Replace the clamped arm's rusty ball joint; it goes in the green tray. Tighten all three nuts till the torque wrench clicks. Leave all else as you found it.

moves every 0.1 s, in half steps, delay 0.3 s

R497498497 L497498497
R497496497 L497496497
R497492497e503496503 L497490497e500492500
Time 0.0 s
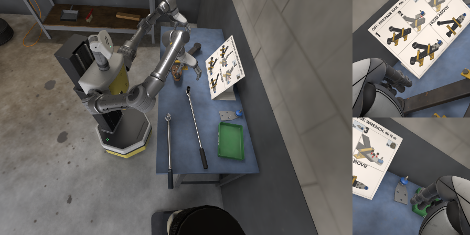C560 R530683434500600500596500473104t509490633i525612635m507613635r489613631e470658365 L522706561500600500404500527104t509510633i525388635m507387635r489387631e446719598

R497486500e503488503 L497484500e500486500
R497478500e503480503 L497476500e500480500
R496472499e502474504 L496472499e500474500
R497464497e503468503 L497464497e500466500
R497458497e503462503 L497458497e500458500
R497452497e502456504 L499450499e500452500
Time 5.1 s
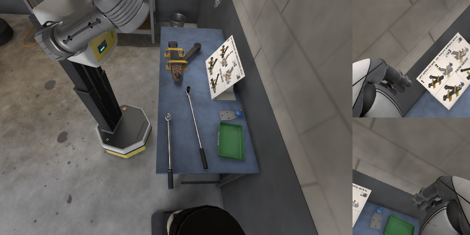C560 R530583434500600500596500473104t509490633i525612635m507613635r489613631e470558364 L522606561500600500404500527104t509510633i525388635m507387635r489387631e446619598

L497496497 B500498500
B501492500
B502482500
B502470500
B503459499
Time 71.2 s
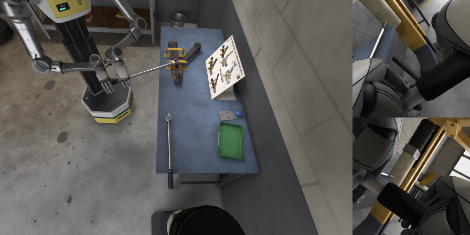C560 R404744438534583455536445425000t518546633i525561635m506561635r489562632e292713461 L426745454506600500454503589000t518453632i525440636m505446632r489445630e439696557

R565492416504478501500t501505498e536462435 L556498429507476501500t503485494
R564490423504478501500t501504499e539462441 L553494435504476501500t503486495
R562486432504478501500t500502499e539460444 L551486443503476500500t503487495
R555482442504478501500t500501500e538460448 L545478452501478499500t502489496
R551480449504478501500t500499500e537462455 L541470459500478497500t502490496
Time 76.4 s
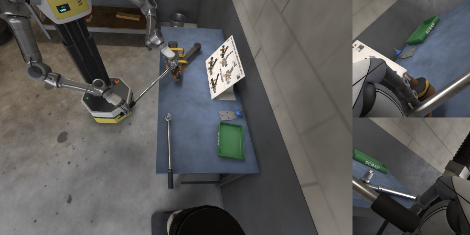C560 R437741400546585475565449444006t517539635i525562636m506561635r489562631e311694434 L506727491520598493425520562015t515469634i525438636m506437635r489431632e458679598

R497488503t503518495i499493498 L496492502t503468486m499511495
R497482503 L497484500t503468487i497519492m499512495r500504499
R497474503 L497474500t503469487
R496466502t503517494 L496464499t503469486
R489462506500502500500r500496499 L493458499499500499500t503468486
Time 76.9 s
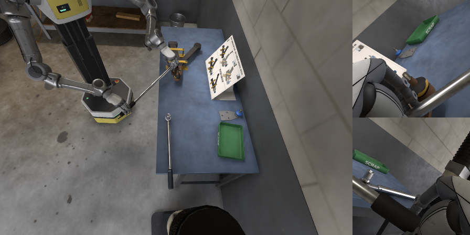C560 R437741400546585475565449444006t517539635i525562635m506561635r489562632e311694433 L505727491520598493425520563009t516465633i524439635m506439635r489433631e458678598

R479460511500504500500i498491497r499495499 L492452500499502499500t503468486
R464470521500508500500t503517494e476494491 L489462500500506500500t503468486
R453480530500512500500r500495498e470504499 L487474499500510500500t502468486
R443490537500514500500e465516511 L484486499500514500500t502468486
R439492544500516500500i499491497e462522520 L486488500499516499500t502468486m500511494
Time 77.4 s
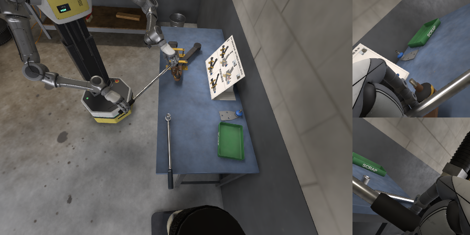C560 R435734401546585475564449443006t517540635i525562636m506561635r488562632e307692430 L505720491520598492426521564009t516465634i523440635m506440636r489434631e460675599

R434492550499518501500t503517493r500496498e463524525 L483490501497516500500t502468486
R431492559499520501500e464528532 L483492503499518501500t502468486i499518492
R426492567500522503500e466534542 L482492502499520501500t502468486m499512494
R424492574501524501500t503517494i498491497r500497498e469538550 L482492502500522500500t502468486
R425492580500526500500e475540559 L482492502499522501500t502468486i498517492
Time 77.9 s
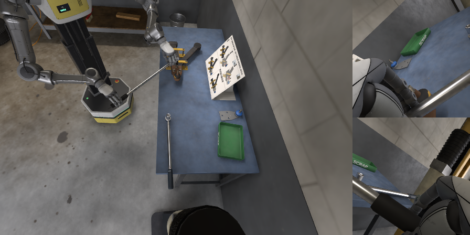C560 R420732411542585468556448435005t517540634i525561635m506561635r488561631e296697436 L502718490519598489435521573009t516465634i523440635m507440635r489434631e461671603

R428492586499526501500e479542566 L482490502499524501500t501468486
R431492591500526503500t503518494e488542574 L482490505499524501500t501468486
R433494594500526503500e495542578 L482490505499526501500t501468486i496515493
R439492597500526503500r501498499e502540582 L483490503499526501500t501468486
R445492596500526503500t503518495i499492498e508538585 L483490503500524500500t501468486
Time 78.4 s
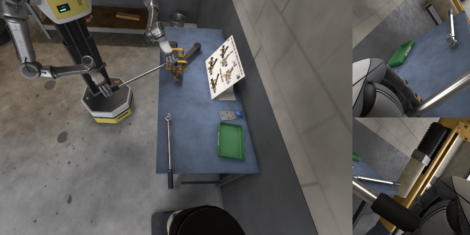C560 R402731430534585461541449425005t517540634i524561635m506561635r488561631e288707451 L499718491515598486451520585009t516466634i526440635m507440635r489434631e463665607

R452492592499526501500e514532584 L485492505500522500500t501468486m498512493
R457494589499524501500e511532599 L487492505499522501500t501468486i497516493
R464494585500522503500e509528610 L489490503499520501500t501468486
R468494577500520503500r500497499e512522602 L487490505499518501500t501468486
R475492570501518501500 L489490503500516500500t501468486
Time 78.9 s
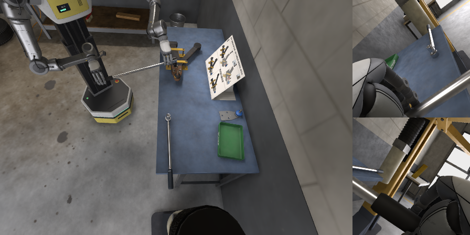C560 R388730453524585454524448418006t517540635i525562636m506561635r489562631e288716473 L495718491511598482470520593009t516466634i525440635m506440635r489434631e466657609

R479494563501516501500i499490496e514510579 L490492505500514500500t501468486i496515493
R482494557501514501500i499489496e510506586 L492492500500514500500t501468486
R485496551499512501500t504518493e504502589 L492494503500512500500t501468486
R489500541499510501500r499497499e502498574 L493494504500508500500t501468486i498516493
R491504530e502498557 L494498503499504501500t501468486
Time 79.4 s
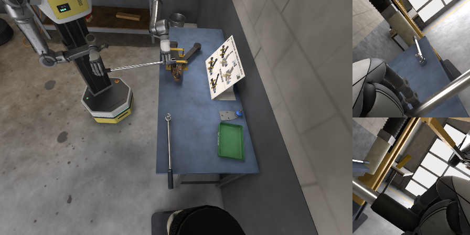C560 R382729471516586451511449415005t517540635i525562636m506561635r489562631e289720495 L494718492508598480485521597009t516466634i525440635m505440635r489435631e469649609

R495502517501504501500 L496500502500502500500t501468486
R496498507r500497499 Lt500468486i498515493
R497496503500500500500 Lt500468486
R496496502 Lt500468486i497515494
R494496503 L493492502t500468486
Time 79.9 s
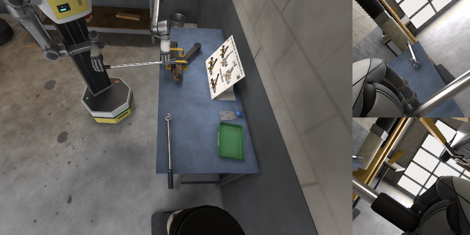C560 R380730478512586450506449414005t517540634i526561635m506561635r488562631e289720507 L493719493507598480491521597009t516466634i525440635m505440635r489435631e470647608

R489502509i497490496 L487500507499500501500t500468486m501513493
R485510516497502500500r501497499 L483508512496500502500t500468486r499503499
R486512515493502499500 L485512513493500499500t500468486i498515493
R492510512492500500500i499491497 L490510510490500499500t500468486
R499508504494500500500 L497506503t500468486
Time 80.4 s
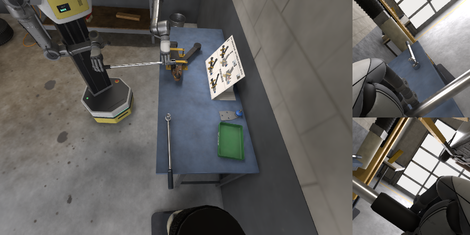C560 R379731479512585449506448415005t517540634i525561635m506561635r488561631e287719508 L492720493506598479491521597009t516466634i524440635m507440635r489435631e469648610

R501506499 L501502499t500468486i497514494
R504502496 L501498496t500467486
R503500497 L500498497t500467486
R501498499t503518494 L500496497t500468486
R501498499r499498499 L501496499t499468486
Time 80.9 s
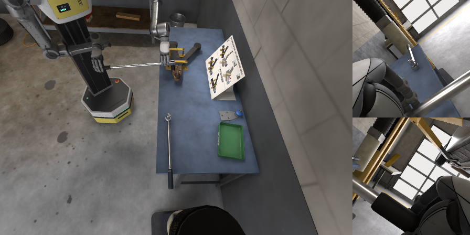C560 R379735480512583445506444417005t517540634i525561635m506561635r489561631e287720507 L492723494506597475492526596009t516466634i525440635m508440635r489434631e468652611

R501498499i499491497 L501498499t499468486
R503498497 L501500499t499468486
R501498499i499491498 L501496496t499468486
R501498499503500500500i498492498 L500492494503500500500t499468486
R500502497507500501500 L500496494506498500500t499468486
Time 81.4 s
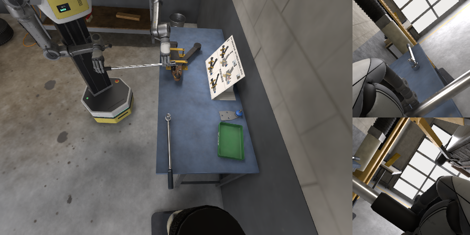C560 R380736480512583445506444417005t517540634i525561635m506561635r488561631e288720507 L493725493506597475492526596009t516466634i524440635m508440635r489434631e468652610

R497504497510500501500 L497498494508498500500t499467486
R496504499513500501500r501498500 L496500496511498500500t499468486m498513492
R494504497513500501500 L496500493513498501500t499468486i498514494
R494500497510500501500 L494498495t499468486
R496498499r500498499 L494494497503500500500t499468486m498514492r500503499
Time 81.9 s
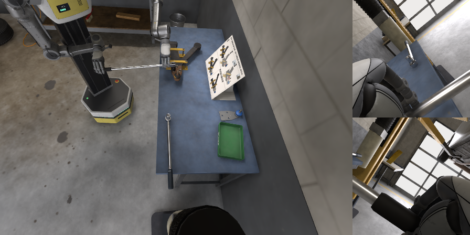C560 R380737479512585449506448415005t517540634i524562636m506561635r488561631e288720508 L493726493506598480491521597009t516466634i524440635m508440635r489434631e469651606

Rt504519494i499490496 Lt499468486i498513494
Rr500499499 Lt499468486
Rr500499499 Lt498470488i498512496m498513493
L494492500500498500500t497475491i499509497m498512494r500502500
R497498500499500499500 L494494500t496478492i499508497m498511494
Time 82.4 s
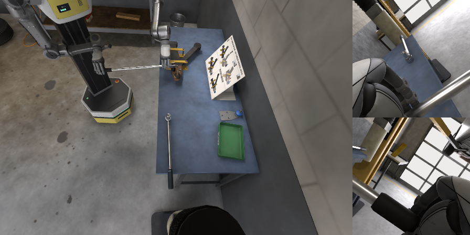C560 R380738479511588454506453412005t517540635i525561635m506561635r489562631e287719508 L493727492506599485491516598009t516466633i525440635m508440635r489434631e470650604

R497500500 L486506498496498499500t496481493i499507497m498511494
R497500500499500499500 L474518498494500497500t495483495i499505498m498510495
R497500500499500499500i498491497 L453530494494500497500t495484495m498509495
R497500500 L436532492496500496500t495485495i499505499m499508496r500502500
R497500500499500499500 L415530491503500497500t494490497m500503499
R497498500497500497500i499491497 L399530490510500498500t500492498i499506498m501498503
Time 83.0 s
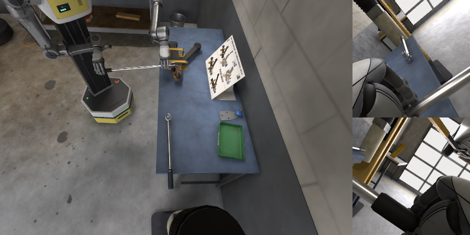C560 R380739479512587453506452413005t517540634i525561635m506561635r489562631e287719508 L489730492507598482491518598000t517460632i525443634m506447632r489436631e468656606

R497498500r500498499 L391522491517500499500t500493498i499504498m500495502r500501500e483542484
R497500500497500500500 L387514492523500502500t499505503i500494501m500491503
L411504493520500502500t499505503
R499498501499500499500 L453502497
hold
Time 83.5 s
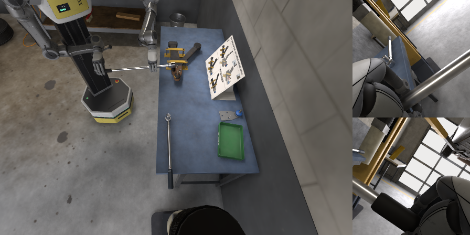C560 R380740479513586451505450413005t517540635i525561635m506561635r489562631e287719508 L465737490508599492491509599000t518455632i524444634m506444633r489438631e462670604

hold
R499498501 L497498500500500500500
L497498500
hold
hold
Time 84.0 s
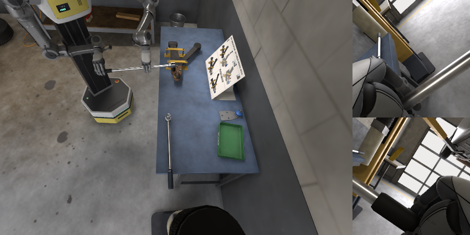C560 R380741479514586450505449414005t517540634i525561635m506561635r489562631e287719508 L459737490507600496491504599005t517460634i524439635m506439635r489438631e461671602

hold
L480500501506500500500
L462500500510500501500
L452500496511498502500
Rt504519493 L449500496513498501500
R499494501499500499500 L428502495516500501500
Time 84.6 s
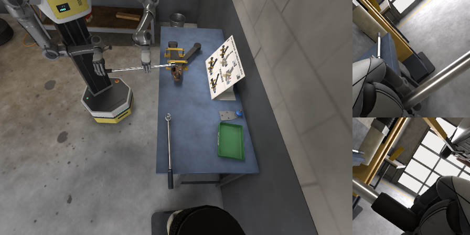C560 R380741480514586450505449414005t517540635i525561635m506561635r489562631e287719508 L457737490507600499491502600005t517460634i524439635m506439635r489438631e461672601

R499496501 L402502493516500501500
L388500491513500501500
L384500489
L386502489
L388502491497500500500e458554466
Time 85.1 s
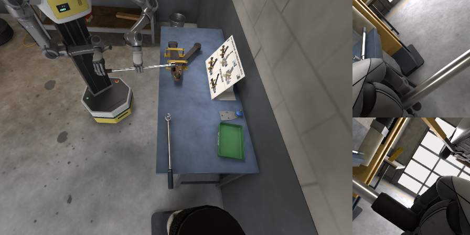C560 R380741479514585450505449414005t517540634i525561635m506561635r489562631e287719508 L439738489506599510490490599005t517460634i524439635m506439635r489438631e458679592

Rt504518494 L404500492487500499500e456550486
L423500494480502498500
Ri498490497 L446502499477502498500
L463500501480502498500i500502500
L482500502
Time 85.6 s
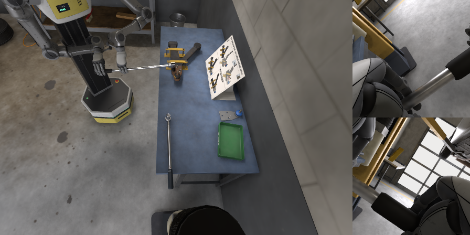C560 R380741479514585450505449414005t517540634i525561635m506561635r489562631e287719508 L413739487506600507490494599005t517460634i525438636m506439635r489438631e447693587

L492500500i500504499
Li500505499
Li500505499
R499498499 Li500505499
R501512490i499490496 Li499506498
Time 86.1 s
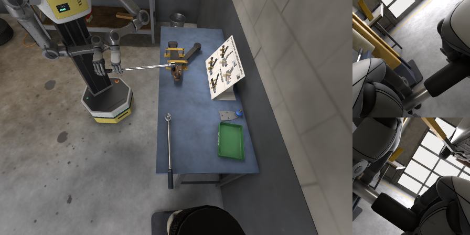C560 R380741480514585450505449414005t517540634i525562636m506561635r489562631e287719508 L406739486508600496491505599006t517460634i525436636m506439635r489438631e443696590

R504526479
R505518469497500500500 Li499508497
R503500465
R499490475t503514495i500499500r500501501 Li499509497r500502500
R497490486500502500500i500505502 Li498509497
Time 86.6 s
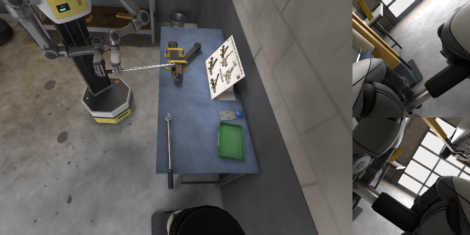C560 R381745478515585450505449414000t517542634i524556634m506561635r489560631e287719506 L406740486507600496490505599007t517460634i526436636m506439635r489437631e443697590

Rt502513495i501506502
Rt502511496r500501500 Li498508497
R497496489503500500500t502510497 L500502500500500500500i498508498
R502496466503494500500t501508498 L501500482500496500500
R504496446503490500500t501507498 L503500465500490500500r500499500
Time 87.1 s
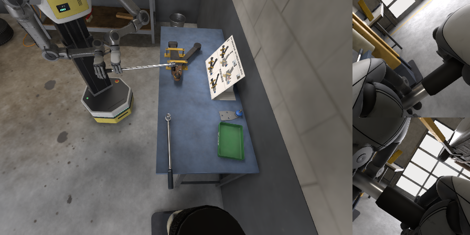C560 R381744474514584447504446416000t518545632i525560635m506561635r489561631e288720505 L406739486507600496490505599006t517460634i525438635m506439635r489439631e443697589

R504496452503492500500t501507498 L502500469
Rt501507499 Li500501500
R497498480t501508499 L500498497i501495501
Li501494502
Rt502511498
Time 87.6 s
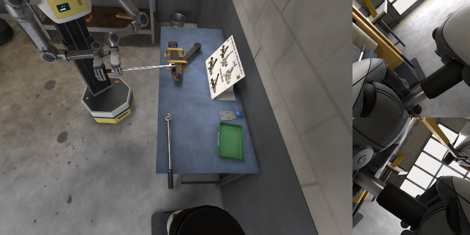C560 R383743469517583447509445417004t517541633i525561635m506561635r489562631e286720500 L407739481507600496486505599002t517460634i523446633m506439635r489438631e441698585

Rt502512498 Li501497501
L498500493
L500502492
Rt503514497
hold
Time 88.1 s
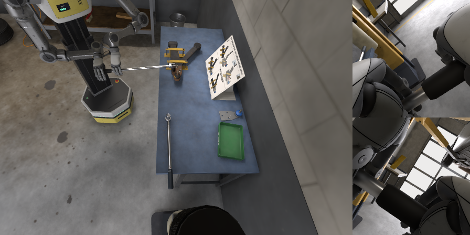C560 R383743469517582446509444418007t516538635i525561635m506561635r489562631e286720499 L407739481507600496486505599005t517460634i525439635m506439635r489438631e441698584

Rt503515497
hold
Rt503515497 L498502496
L500512486503498500500
L503524473506498500500
L505530466507500501500
L506530467507500501500
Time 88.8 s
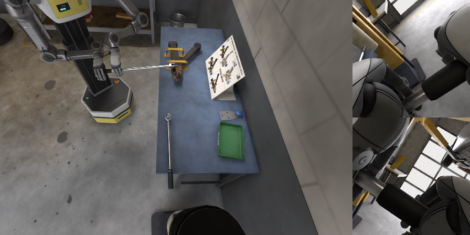C560 R382743469517582446509444418005t517540635i525561635m506561635r489562631e286720499 L407740480507600496486505599005t517460634i525439635m506439635r489438631e441699583

L505518474
Lt502491499
L502508486t502487498
Lt503485498
Lt503484497
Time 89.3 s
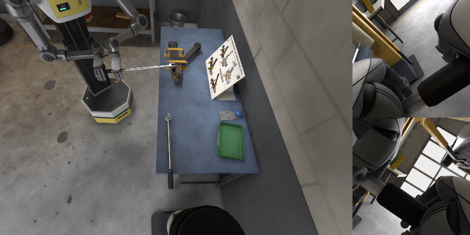C560 R382744469517582445508444418004t517541635i525561635m506561635r489562631e286720499 L408745476507600499485502599015t515470636i525439635m506439635r489438631e440699579

R499496475510498501500t502512496 L504506479506498500500t503483497
R503496465510494501500 L506506467506496500500t503482496e503496470
R504496452510492501500e493498463 L509506459506492500500t503482496e502496460
R507496440510492501500t502511497 L510506449507490501500t504480496
R511498428510490501500 L515506437507488501500t504478496
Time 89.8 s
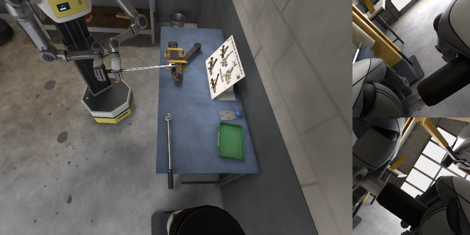C560 R383744468518582446510444418004t517541634i525561635m506561635r489562631e286720498 L408745475507600498485503599012t516467635i525439635m506439635r489438631e439700578

R516498413511488500500t503515497 L519506427507486501500t504475495
R520500400513486501500 L523506417510484501500t505473494
R525500395513484501500t503517497 L527506413511482502500t505472494
R529498393511482502500t503518496e496486422 L530506410510480501500
R534496391511480502500t503519496e499482414 L534504408510478501500
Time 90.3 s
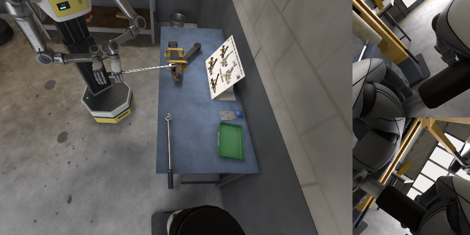C560 R386744457523581447517443420009t516536634i525561635m506561635r489562631e284719487 L410745467507600497475504597014t515469635i525439635m506439635r489438631e437701570

R541494390511478502500e504478414 L538502407510478501500
R545494391510478501500e509474415 L541504407510476501500
R549492392510478501500t503515497e513472416 L545504408509476503500
R553492397509478503500t502513497e517470417 L547504412509476503500
R555492401509478503500t502511497e523468420 L550504415507476501500
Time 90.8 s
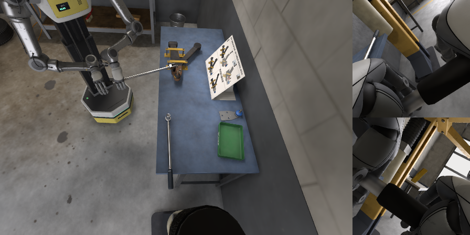C560 R394744435531582452531444423002t517543634i525561635m506561635r489562631e284714468 L417745449507600499460504591008t516463635i525439635m506439635r489438631e432701554

R558490406509478503500e527464424 L551504419507476501500
R561488412507478501500t501508498e535462428 L553502423507476501500
R561488418507478501500t501506498e536462432 L554500428507476501500
R560486425506478503500t501504499e539462435 L552494436506476500500t503486496
R556482432506478503500t500503499e539460441 L548484443503476497500t502489497
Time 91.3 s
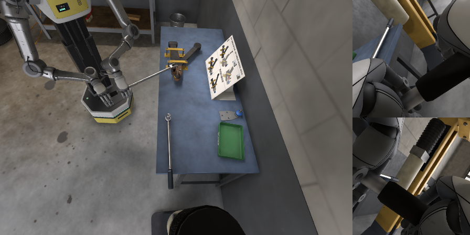C560 R409745412538583460545445430000t518547633i525561635m506561635r489562631e291707450 L428746431506600501443502582002t517457634i525439635m506439635r489438631e428696538

R552480442504478501500t500501500e538460448 L541474453500478497500t501493498
R548478449504478501500t500499500e538460454 L534468461498478496500t501496499
R541480459503480503500t500498500e538464459 L529466469498480496500t500499500
R536482465501484501500t500499500e536470468 L525472477498484496500t500501500
R522484480t501503499 L517484488499490499500t499508502
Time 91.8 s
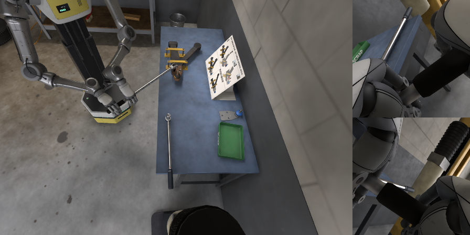C560 R424743396544585470559448438000t518545634i525561635m506561635r489562631e301698437 L440743417507600502428503570000t519449632i525438636m506439635r489438631e424688523

R507488493500496500500i499497499 L507490498t498509502
Lt498509501i499502499
Rt501506498
Rt501507498 Lt500502500i499503499
Ri499498500
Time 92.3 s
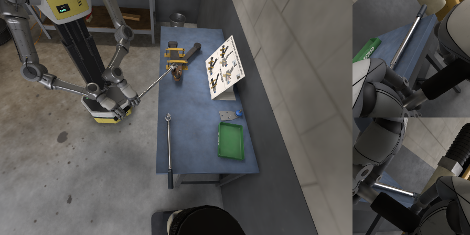C560 R429741391546585474564448443008t516537635i525562635m506561635r489562631e305695433 L443740413508600502423505564004t517458634i525438636m506439635r489438631e423685518

Rt502508498 L500496506
Rt502509498i499497500 L500496508
Rt502509497 L500496511
Rt502510497i500497499 L500496511i500503500
Rt502511497
hold
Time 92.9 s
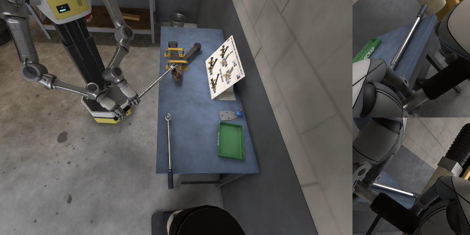C560 R429741391546585474564448443008t516537635i524562636m506561635r489562631e305695433 L443740414508600502423505564005t517460634i525438635m506439635r489438631e423685519

Rt502512497i500498499 Li499505498
L499496507t500502500i499504498m500498500r500498500
Rt502513496 L506496514504500504500t499505500i499500498m500495500r500495500
L516496524509500511500t499509500i499495499m500491500r500492500
L529496539512498517500t499508500i499492499m500492500r500492500
Ri500497499 L543494554513498518500i500492500
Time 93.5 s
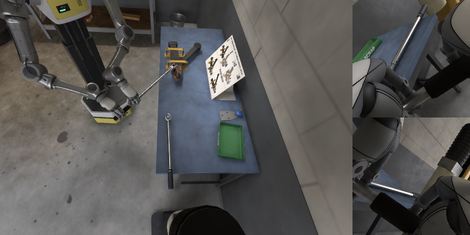C560 R429741391546585474564448443007t516538635i525561635m506561635r489562631e305695433 L444739415508600503423504564007t517461634i525437636m506438635r489437631e424685519

Rt502512497 L554492571510498512500i500496501e547500541
L562490580506500505500e554504559
L566490587
Ri499496499 L569488587497500497500
L568486586494500492500
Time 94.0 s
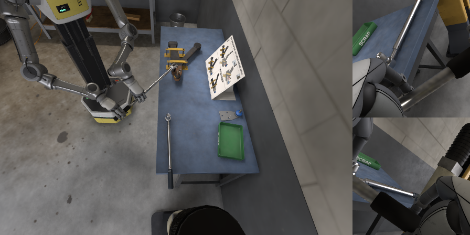C560 R429741391546585474564448443006t517540634i525562636m506561635r489562631e305695433 L453739427496599512423489563024t515469634i524429635m506429635r489428631e434686529

Ri499495499r500499500 L566484584490502488500
L566484584487502485500
Rt502512496 L568482583487502482500e533506597
Ri499494498 L568482583485502481500e531500595
L566482581485500481500e524498594
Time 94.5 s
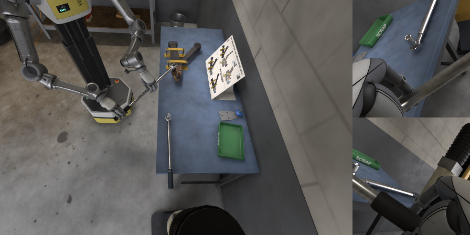C560 R429741391546585474564448443006t517540635i525563636m506561635r489562632e305695433 L471736448502600507423498564024t515469634i524429636m506429635r489428631e444691553

L565482583487500485500
Ri499494498 L562480580490502488500
L553480572494502492500
Ri499494498 L546480562496500496500
L535482547
